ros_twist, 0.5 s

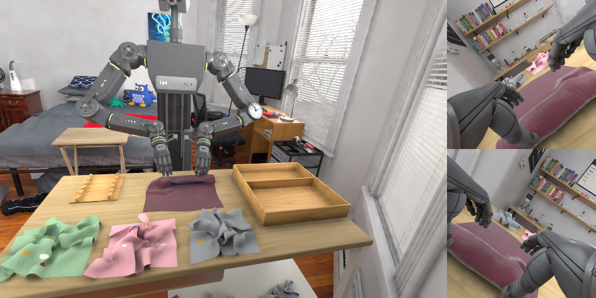R 433 -48 58, 32 19 -93, 94 5 33, 72, tips 12 -3 104, 18 82 105, 4 82 106, -11 83 102, -23 81 89. L 436 67 49, 27 -20 -94, -96 4 -29, 60, tips 12 -3 104, 18 -75 105, 3 -76 105, -10 -76 102, -23 -76 91. Base. Camera 1273 -71 499, -89 26 -37, 25 96 8

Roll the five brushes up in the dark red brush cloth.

right_twist: {linear: {x: -0.029, y: -0.008, z: 0.029}, angular: {x: -0.13, y: -0.08, z: 0.12}}
right_gripper: {position: 0.072}
right_thumb: {thumb_x: 0.000, thumb_y: 0.000, thumb_z: 0.000}
right_index: {index_x: 0.000, index_y: 0.000, index_z: 0.000}
right_middle: {middle_x: 0.000, middle_y: 0.000, middle_z: 0.000}
right_ring: {ring_x: 0.000, ring_y: 0.000, ring_z: 0.000}
right_little: {little_x: 0.000, little_y: 0.000, little_z: 0.000}
left_twist: {linear: {x: -0.027, y: 0.006, z: 0.036}, angular: {x: 0.14, y: -0.10, z: -0.13}}
left_gripper: {position: 0.060}
left_thumb: {thumb_x: 0.000, thumb_y: 0.000, thumb_z: 0.000}
left_index: {index_x: 0.000, index_y: 0.000, index_z: 0.000}
left_middle: {middle_x: 0.000, middle_y: 0.000, middle_z: 0.000}
left_ring: {ring_x: 0.000, ring_y: 0.000, ring_z: 0.000}
left_little: {little_x: 0.000, little_y: 0.000, little_z: 0.000}
cmd_vel: {linear: {x: 0.000, y: 0.000}, angular: {z: 0.000}}
